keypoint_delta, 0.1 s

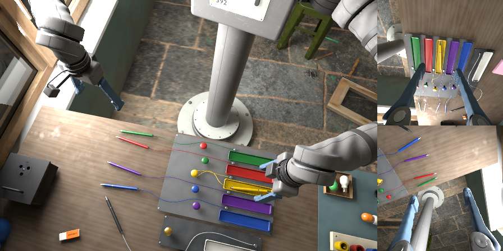R -268 653 384, 0 100 0, -92 0 40, 124. L 220 740 142, -13 99 4, -28 0 -96, 80. Camera 876, 0 91 41, 100 0 0

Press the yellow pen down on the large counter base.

done
